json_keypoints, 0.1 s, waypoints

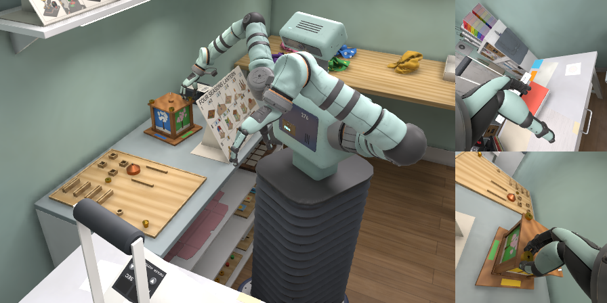R 124 -668 172, 0 0 -100, 99 -10 0, 18, tips 13 24 104, 20 54 105, 6 56 105. L 470 260 512, 0 0 -100, -100 0 0, 81, tips 13 10 103, 18 -89 104, 3 -90 105. Base. Camera 952 886 1036, -46 -69 -55, -83 55 0
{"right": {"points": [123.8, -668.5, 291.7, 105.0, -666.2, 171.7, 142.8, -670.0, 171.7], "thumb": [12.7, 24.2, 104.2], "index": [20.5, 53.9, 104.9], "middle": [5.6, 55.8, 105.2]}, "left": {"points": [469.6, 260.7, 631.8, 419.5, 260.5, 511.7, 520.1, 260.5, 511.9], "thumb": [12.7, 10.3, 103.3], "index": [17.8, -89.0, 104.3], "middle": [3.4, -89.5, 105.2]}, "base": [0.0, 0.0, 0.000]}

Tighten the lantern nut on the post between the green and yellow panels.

{"right": {"points": [123.9, -667.3, 291.7, 104.5, -665.6, 171.6, 144.1, -669.3, 171.8], "thumb": [12.7, 22.8, 104.2], "index": [20.3, 54.7, 105.0], "middle": [5.7, 56.4, 105.1]}, "left": {"points": [470.0, 259.5, 631.9, 419.6, 259.3, 512.0, 520.2, 259.4, 511.9]}, "base": [-0.1, 0.0, 0.000]}
